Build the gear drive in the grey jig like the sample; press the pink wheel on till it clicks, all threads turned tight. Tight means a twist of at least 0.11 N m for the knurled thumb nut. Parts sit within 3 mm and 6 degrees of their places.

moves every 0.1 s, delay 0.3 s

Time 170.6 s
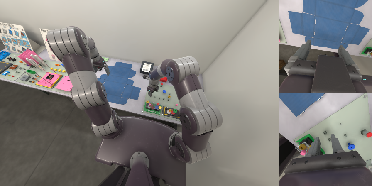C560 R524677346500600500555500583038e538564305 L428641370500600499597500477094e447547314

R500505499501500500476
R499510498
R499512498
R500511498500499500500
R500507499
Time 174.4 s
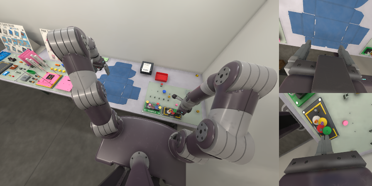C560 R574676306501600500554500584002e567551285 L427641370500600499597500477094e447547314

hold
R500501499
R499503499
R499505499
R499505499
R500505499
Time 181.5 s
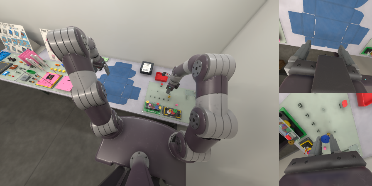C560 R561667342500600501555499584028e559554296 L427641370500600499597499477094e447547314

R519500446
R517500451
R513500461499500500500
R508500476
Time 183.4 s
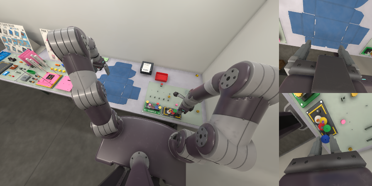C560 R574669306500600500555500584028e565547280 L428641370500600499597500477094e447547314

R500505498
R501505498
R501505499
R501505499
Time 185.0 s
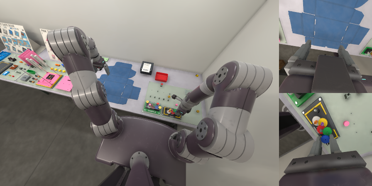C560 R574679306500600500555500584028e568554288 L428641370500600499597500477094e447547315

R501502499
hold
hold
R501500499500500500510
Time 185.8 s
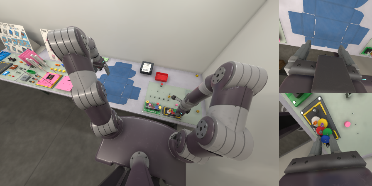C560 R574680306500600500555501584039e569555289 L428641370500600499597500477094e447547314

hold
hold
R500492499
R500485499
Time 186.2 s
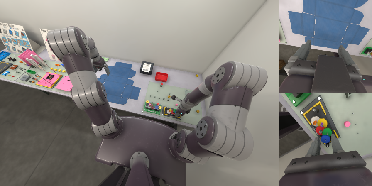C560 R574680306500600500555500584038e569555289 L427641370500600499597500477094e447547314

R500480499
R502481501
R511487509500498500500
R520495518500496500500
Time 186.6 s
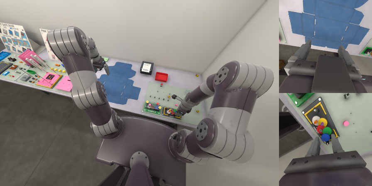C560 R574677306500600500555500584038e568553287 L427641370500600499597500477094e447547314

R531499527500495500500
R539499534501494500500
R542499537501492500500
R542499538501492499500
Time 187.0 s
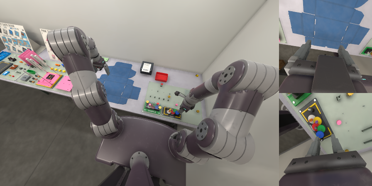C560 R581672313500600500551500586038e571551286 L428641370500600499597500477094e447547314

R542499538500492499500
R542499538501492499500
R543499538501492500500
R543501538501493500500
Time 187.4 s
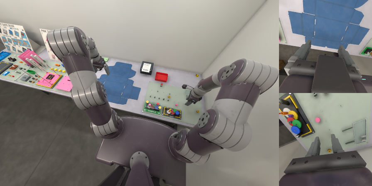C560 R598672329500600500541500591038e579557293 L427641370500600499597500477094e447547314

R543509538501493499500
R542517537501493499500
R536525533501493499500
R530529527501494499500
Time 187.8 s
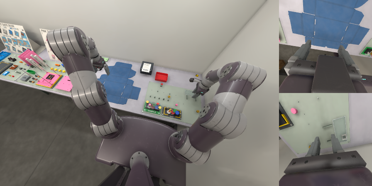C560 R616673346499600500531500595038e589569302 L427641370500600500597500477094e447547314

R519522516
R508511507
hold
hold
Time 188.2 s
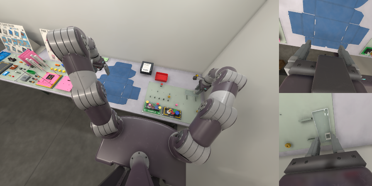C560 R627684357499600499523501597038e596586309 L427641370500600499597500477094e446547314

hold
hold
hold
hold
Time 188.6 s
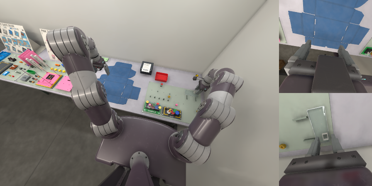C560 R628685357500600500523500597038e596587309 L427641370500600499597500477094e447547314

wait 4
R499499500
hold
hold
hold
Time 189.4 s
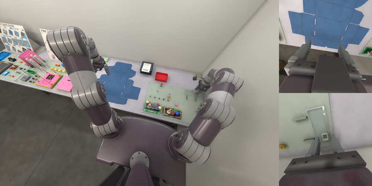C560 R628685358500600500523500597038e596587309 L427641370500600499597500477094e447547314

R500504498500499500500
R500509497
R500511497
R500510498
R500506499
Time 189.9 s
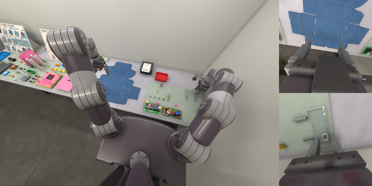C560 R628686357500600500523500597038e596587309 L427641370500600499597500477094e447547314

R500502499
hold
hold
hold
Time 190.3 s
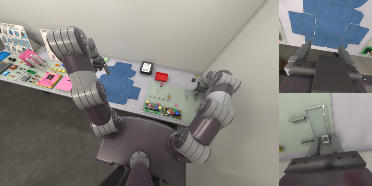C560 R628690357500600500523500597038e597590310 L427641370500600499597500477094e447547314

R500499499500500500462
hold
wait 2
R499496499
R499489499
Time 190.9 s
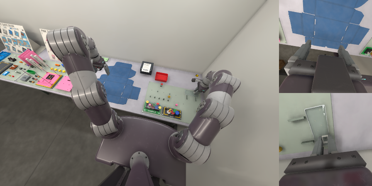C560 R628690357500600500523500597019e597590310 L427641370500600499597500477094e447547314

R499477499
R499463499
R493460494
R484467486
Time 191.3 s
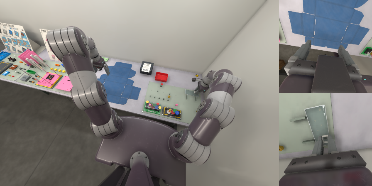C560 R628685357500600500523500597019e596587309 L427641370500600499597500477094e447547314

R473480476
R464491468
R458497463
R456499462
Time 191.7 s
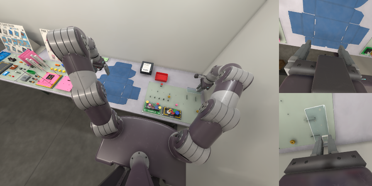C560 R624673354501600501523499597019e593577306 L427641370500600499597500477094e447547314

R456500461
R456500461
R456500461
R455500461
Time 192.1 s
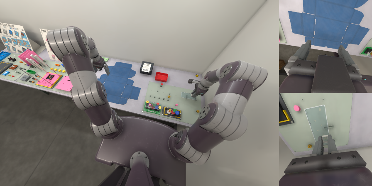C560 R607672339501600501522499597019e585563298 L427641370500600499597500477094e447547314

R456500461
R457500462499501501500
R463500467
R472500475
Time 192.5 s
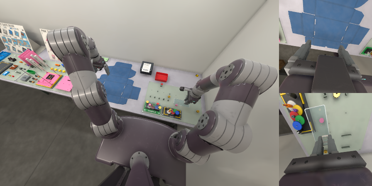C560 R587672321501600501522499597019e573553289 L427641370500600499597500477094e447547314

R484499485
R493500493
hold
hold
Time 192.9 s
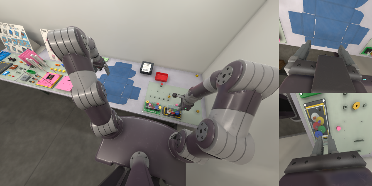C560 R576672311500600500523500597019e568550285 L428641370500600499597500477094e447547314

R500499499
hold
hold
hold
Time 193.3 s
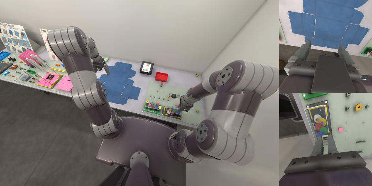C560 R575672310500600500523500597019e567550284 L427641370500600499597500477094e447547314

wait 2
R501500499
R501503499500499500500
R501505499
R501505499
R501504499
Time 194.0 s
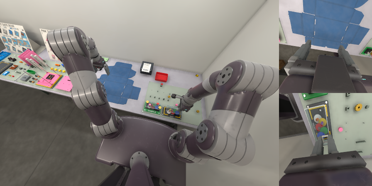C560 R575672310500600500523500597019e567550285 L427641370500600499597500477094e447547314

R500505499
R500505499
R500505499
R500505499
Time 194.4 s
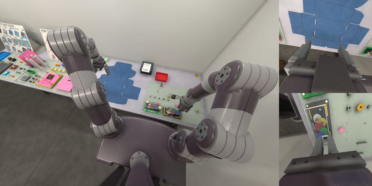C560 R575674310500600500522500597019e568552286 L427641370500600499597500477094e447547314

R500505499
R501503499
R501501499
hold
